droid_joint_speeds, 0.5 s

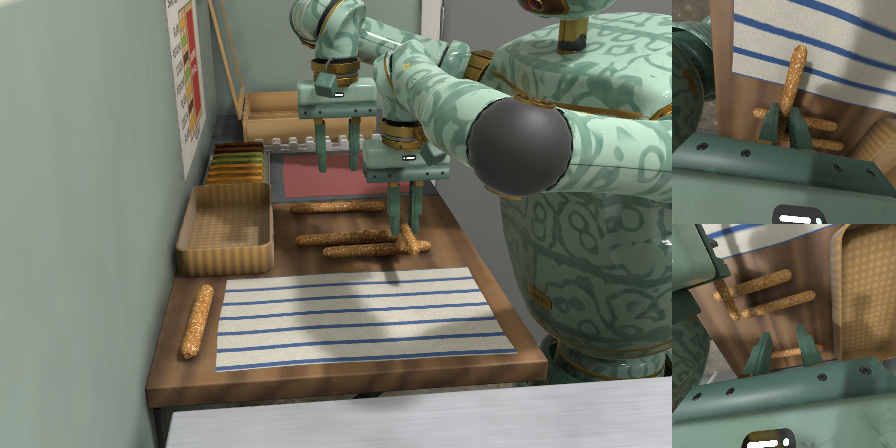R joints 130 36 -88 115 -107 118 -33, 458 -124 126, 0 1 -100, 96 -29 0, 35. L joints 121 14 -86 114 139 -109 31, 406 -4 63, -1 -2 -100, 97 -26 0, 15. Torso joints 155. Base. Camera 810 809 448, -32 -86 -39, -93 36 -2

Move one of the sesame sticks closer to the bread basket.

[0.00, 0.00, 0.00, 0.00, 0.00, 0.00, 0.00, 0.68, -0.16, 0.58, 0.02, 0.01, -0.05, -0.19, -0.51, 0.89, 0.000, 0.000, 0.000, 0.000]
